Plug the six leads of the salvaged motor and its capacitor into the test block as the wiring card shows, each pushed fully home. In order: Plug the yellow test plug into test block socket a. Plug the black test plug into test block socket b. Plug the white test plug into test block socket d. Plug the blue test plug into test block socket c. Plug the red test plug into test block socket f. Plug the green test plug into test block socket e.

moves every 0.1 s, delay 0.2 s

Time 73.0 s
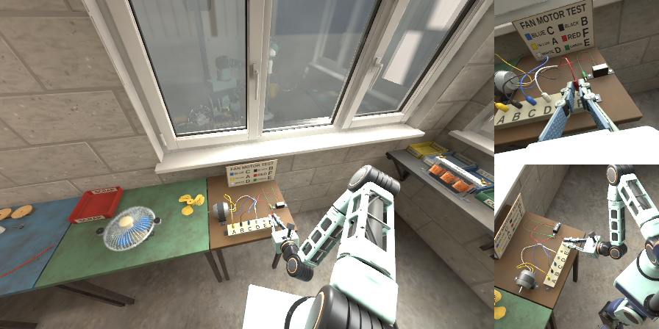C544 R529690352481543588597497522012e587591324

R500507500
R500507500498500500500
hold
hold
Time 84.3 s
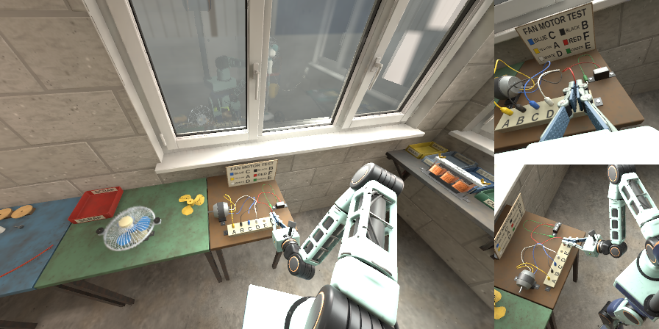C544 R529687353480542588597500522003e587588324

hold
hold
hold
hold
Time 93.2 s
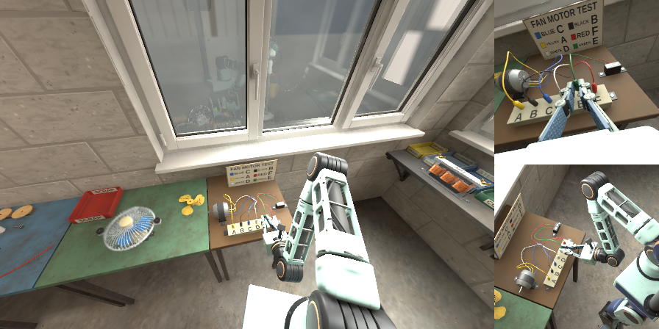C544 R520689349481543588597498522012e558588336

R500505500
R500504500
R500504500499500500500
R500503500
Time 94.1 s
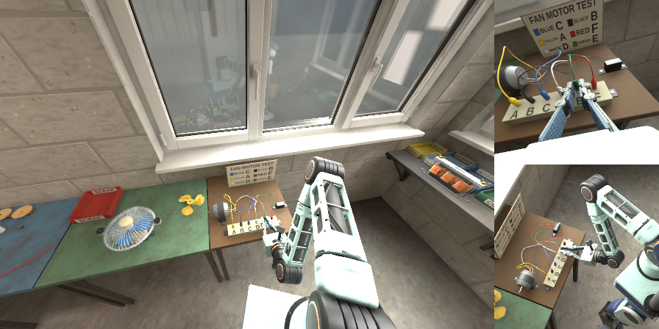C544 R520692349481543588597497522012e557592337

R500507500
R500507500498500500500
R500508500
R500510500497500499500
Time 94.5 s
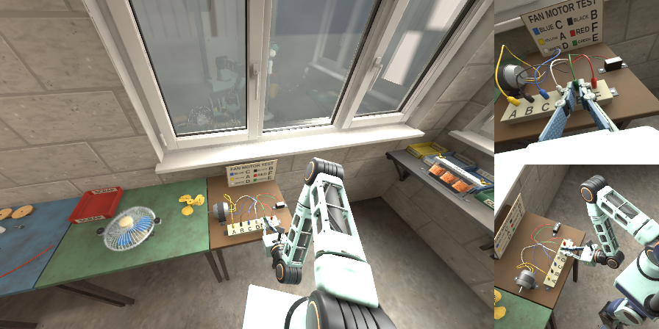C544 R520693349481543588597498522012e557593337

R500509500
R500509500
R500510500
hold
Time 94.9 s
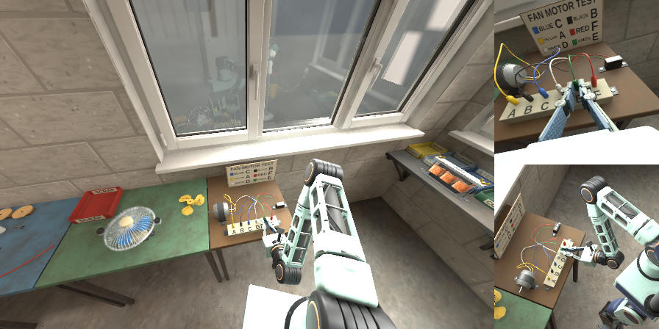C544 R520694350481543588597498522012e557594337

hold
hold
R501504500498500499500
R500499501499500499500
R500498501
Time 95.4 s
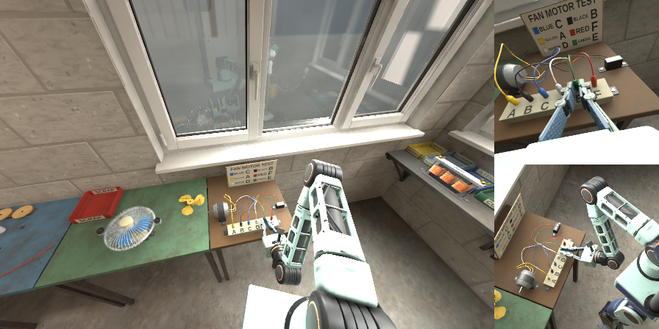C544 R520694350481542589597498522012e557595337

R500498501500500500500
hold
hold
R500500500500500500500
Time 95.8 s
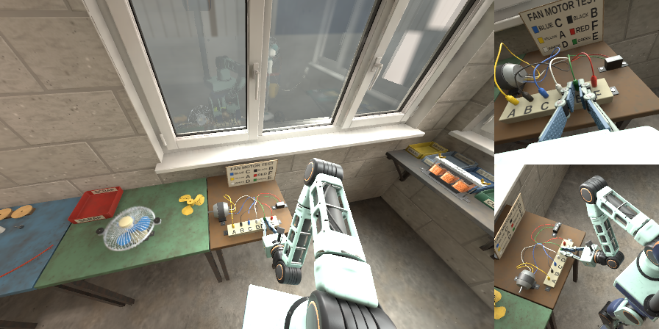C544 R520694349481544588597498522012e557594337

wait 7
R500500500500500500510
hold
hold
hold
hold
hold
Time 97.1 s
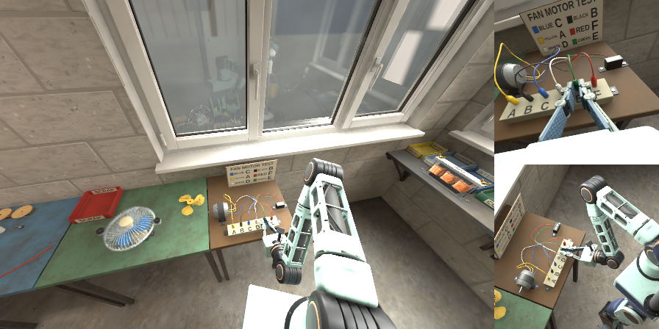C544 R520694349481544588597498522012e557594337

hold
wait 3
R499491504497500499500
R499482508493500499500
R499477510489500498500
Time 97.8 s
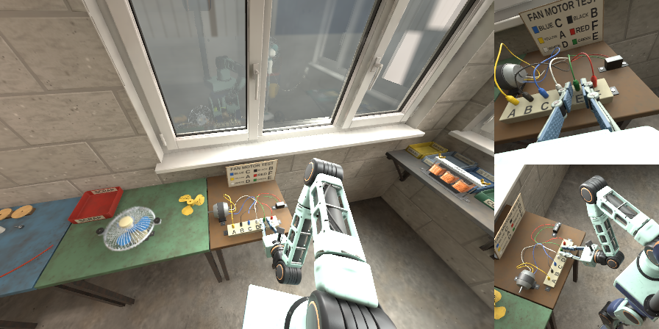C544 R520694349481544588597498522022e557594337

R498475510486500497500
R498475509484500497500
R498475507483500497500
R499475504483500497500
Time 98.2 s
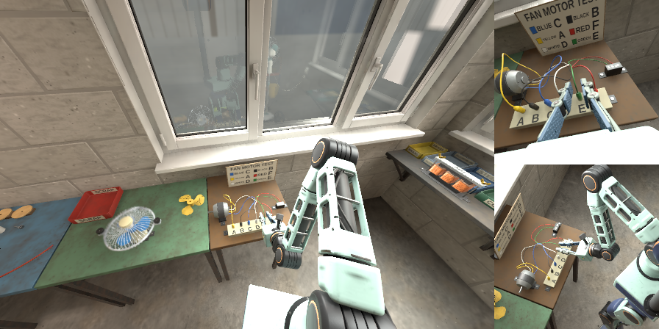C544 R519685353482557580597498523022e557569334

R499474502483500497500
R500475499483501498500
R500475496484501498500
R501477493485500497500
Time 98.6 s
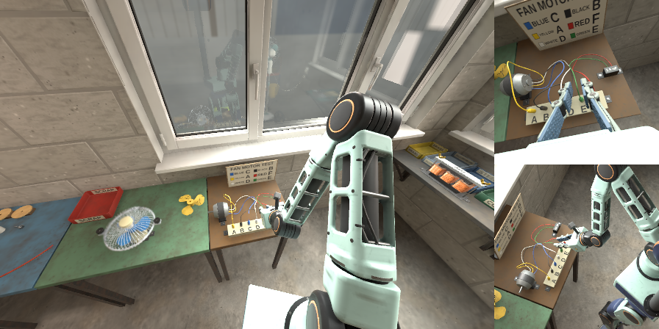C544 R519674355486576564597499523022e552536318

R501480489486499498500
R501484488490500499500
R502487488494500499500
R501493492497500499500
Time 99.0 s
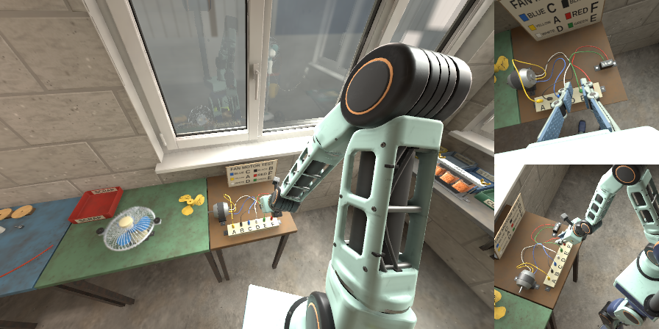C544 R519663353489589545597500523022e544518300

hold
hold
hold
hold
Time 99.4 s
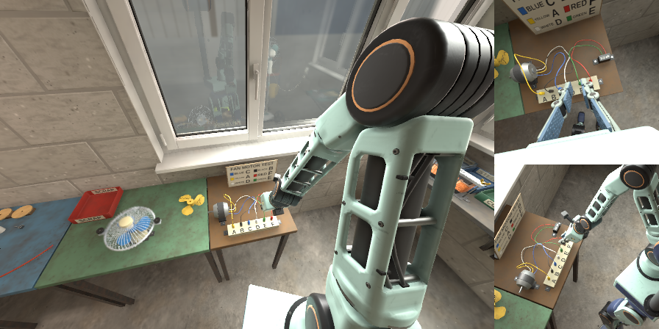C544 R520660349491591540597500522022e541513293

hold
hold
hold
hold
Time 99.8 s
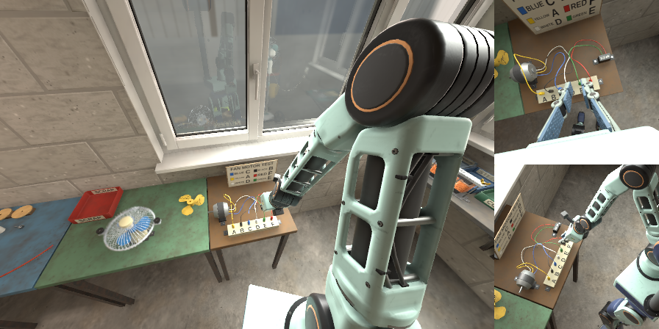C544 R520660349491591540597500522022e541514293

hold
hold
hold
hold
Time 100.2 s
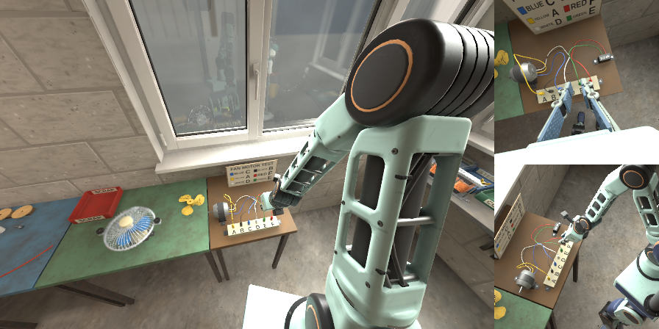C544 R520660349491591540597500522022e541514293

done
